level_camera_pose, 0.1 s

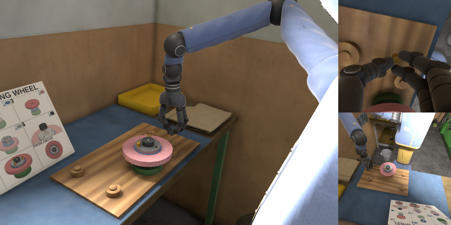R 53 554 1030, 7 100 -4, 90 -8 -43, 0, tips 0 -12 175, 15 16 178, -15 4 175. Base. Camera 632, 3 42 91, 100 -7 0
R513638507507600496590492457000t500500500i500500500m500500500 B500500500

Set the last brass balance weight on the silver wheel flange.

R510631498509600497596491473000t500506497i500491497
